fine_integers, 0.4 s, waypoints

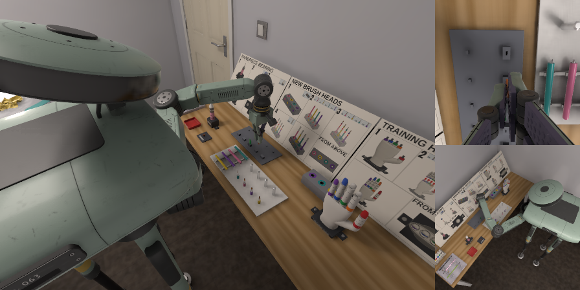R 657 120 110, 1 0 -100, -99 12 0, 1. Base. Camera 123 -383 723, 40 63 -67, 81 -58 -7
65668,12001,11006,-20796,23483,-36,119,0,0,0

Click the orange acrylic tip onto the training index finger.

61878,-1244,15983,-20795,23512,6,1,8,-1,0
